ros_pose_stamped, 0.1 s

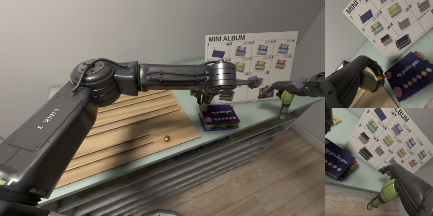R 520 -366 897, 0 0 -100, 98 19 0, 96, tips 15 -11 123, 24 104 125, 7 106 126, -10 40 66, -21 39 59. L 519 -110 886, 2 1 -100, -99 -10 -2, 14, tips 15 -31 124, 24 -60 125, 6 -61 125, -10 -43 56, -22 -42 51. Base. Head 6 46. Camera 103 5 1276, 69 7 -72, 10 -100 0
right_pose: {position: {x: 0.5205, y: -0.3657, z: 0.8968}, orientation: {x: 0.637, y: 0.771, z: -0.001, w: 0.002}}
right_gripper: {position: 0.0960}
right_thumb: {thumb_x: 0.0147, thumb_y: -0.0114, thumb_z: 0.1232}
right_index: {index_x: 0.0237, index_y: 0.1040, index_z: 0.1249}
right_middle: {middle_x: 0.0066, middle_y: 0.1056, middle_z: 0.1259}
right_ring: {ring_x: -0.0098, ring_y: 0.0405, ring_z: 0.0663}
right_little: {little_x: -0.0210, little_y: 0.0390, little_z: 0.0594}
left_pose: {position: {x: 0.5188, y: -0.1100, z: 0.8856}, orientation: {x: -0.742, y: 0.671, z: -0.004, w: 0.013}}
left_gripper: {position: 0.0144}
left_thumb: {thumb_x: 0.0155, thumb_y: -0.0310, thumb_z: 0.1240}
left_index: {index_x: 0.0236, index_y: -0.0600, index_z: 0.1251}
left_middle: {middle_x: 0.0064, middle_y: -0.0606, middle_z: 0.1251}
left_ring: {ring_x: -0.0098, ring_y: -0.0425, ring_z: 0.0556}
left_little: {little_x: -0.0220, little_y: -0.0418, little_z: 0.0505}
base: {forward: 0.0000, left: 0.0000, turn_left: 0.000}
head: {pan: 0.100, tilt: 0.799}

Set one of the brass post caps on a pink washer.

right_pose: {position: {x: 0.5205, y: -0.3659, z: 0.8967}, orientation: {x: 0.637, y: 0.771, z: -0.001, w: 0.002}}
right_thumb: {thumb_x: 0.0148, thumb_y: -0.0115, thumb_z: 0.1235}
right_index: {index_x: 0.0238, index_y: 0.1047, index_z: 0.1247}
right_middle: {middle_x: 0.0066, middle_y: 0.1052, middle_z: 0.1258}
right_ring: {ring_x: -0.0098, ring_y: 0.0405, ring_z: 0.0664}
right_little: {little_x: -0.0216, little_y: 0.0387, little_z: 0.0595}
left_pose: {position: {x: 0.5212, y: -0.1199, z: 0.8848}, orientation: {x: -0.742, y: 0.671, z: -0.002, w: 0.011}}
left_gripper: {position: 0.0000}
left_thumb: {thumb_x: 0.0163, thumb_y: -0.0457, thumb_z: 0.1193}
left_index: {index_x: 0.0223, index_y: -0.0538, index_z: 0.1233}
left_middle: {middle_x: 0.0057, middle_y: -0.0531, middle_z: 0.1221}
left_ring: {ring_x: -0.0099, ring_y: -0.0427, ring_z: 0.0555}
left_little: {little_x: -0.0216, little_y: -0.0418, little_z: 0.0504}
